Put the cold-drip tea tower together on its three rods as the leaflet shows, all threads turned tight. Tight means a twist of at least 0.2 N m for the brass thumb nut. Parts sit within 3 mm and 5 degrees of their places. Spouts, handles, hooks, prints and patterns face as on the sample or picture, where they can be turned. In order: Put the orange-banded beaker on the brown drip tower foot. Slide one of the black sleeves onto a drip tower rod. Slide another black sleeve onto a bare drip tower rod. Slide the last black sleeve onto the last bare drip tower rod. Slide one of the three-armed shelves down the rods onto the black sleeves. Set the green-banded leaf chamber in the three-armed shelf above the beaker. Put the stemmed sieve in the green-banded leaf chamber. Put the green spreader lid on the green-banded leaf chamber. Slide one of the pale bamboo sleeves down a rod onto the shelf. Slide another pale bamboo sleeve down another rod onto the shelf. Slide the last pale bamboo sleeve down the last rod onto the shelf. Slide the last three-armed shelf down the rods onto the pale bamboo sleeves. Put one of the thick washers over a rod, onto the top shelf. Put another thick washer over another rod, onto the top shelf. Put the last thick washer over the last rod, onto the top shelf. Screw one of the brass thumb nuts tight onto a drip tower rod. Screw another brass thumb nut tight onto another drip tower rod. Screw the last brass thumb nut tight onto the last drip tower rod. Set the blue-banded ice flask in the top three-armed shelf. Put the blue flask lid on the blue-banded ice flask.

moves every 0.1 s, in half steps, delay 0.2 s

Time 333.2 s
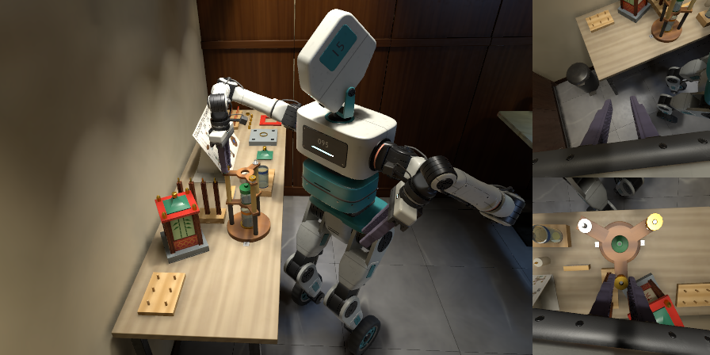C534 R455694544502600498456499410026e452642619 L560677429453587516532500595036e650660440

R500500500500610500500
R500500500500610500500
R498500500500612500500e504488501
R498500500500612500500
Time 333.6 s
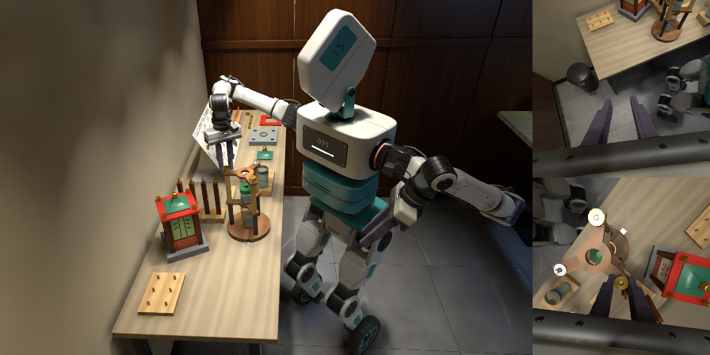C534 R455694544500600498404499472026e453641619 L560677429453587516532500595036e650660440

R498500500500610500500
R498500500500610500500e504488499
R498500500500610500500
R498500502500612500500
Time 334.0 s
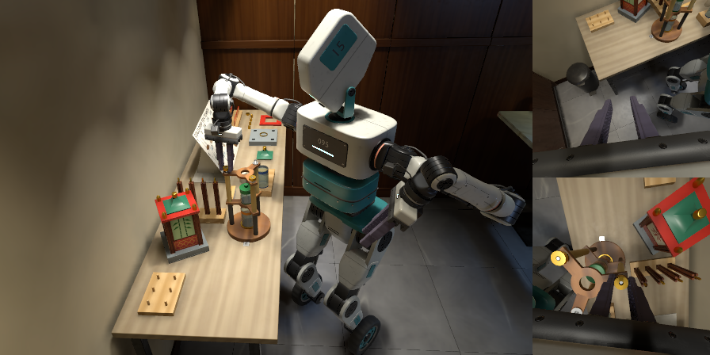C534 R455694544498600499415499552026e454638619 L560677429453587516532500595036e650660440

R498500502500612500500e505484497
R500500502500610500500
R500500502500610500500
R500500502500610500500e505488497
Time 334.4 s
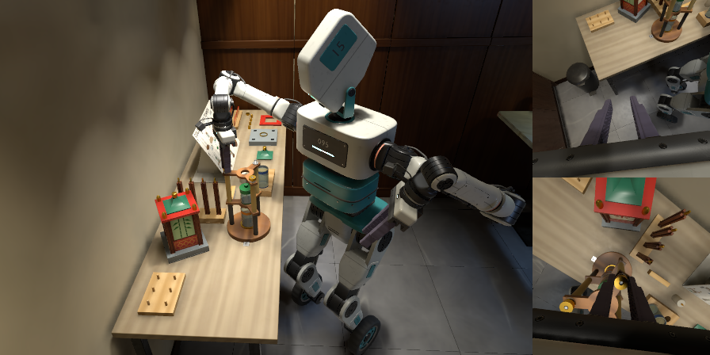C534 R455694544498600500481500598026e455635619 L560677429453587516532500595036e650660440

R500500502500610500500
R500500502500612500500e507484497
R500500502500612500500
R500500502500602500510
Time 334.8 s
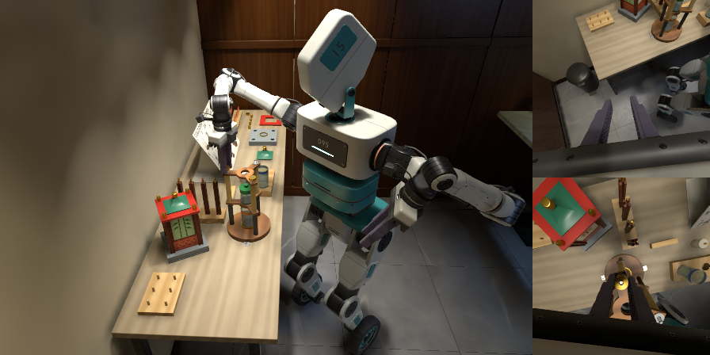C534 R455694544499600502560499580025e456633618 L560677429453587516532500595036e650660440

R500500502500564500500
hold
R500500502500504500500
hold
